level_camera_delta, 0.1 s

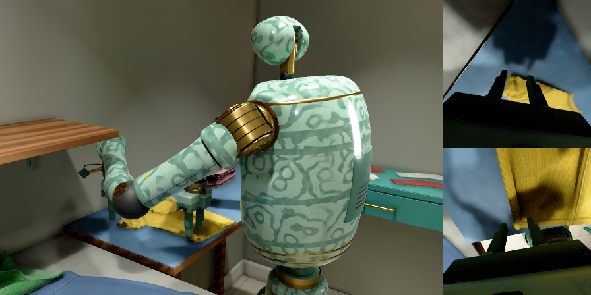R -61 528 1093, -1 100 0, 52 0 85, 40. L -312 522 1175, 0 100 1, 0 -1 100, 40. Base. Camera 566, 1 25 97, 100 -4 0

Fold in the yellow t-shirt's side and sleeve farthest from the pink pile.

R500487506500500500506 L509487501500504500503 B500500500
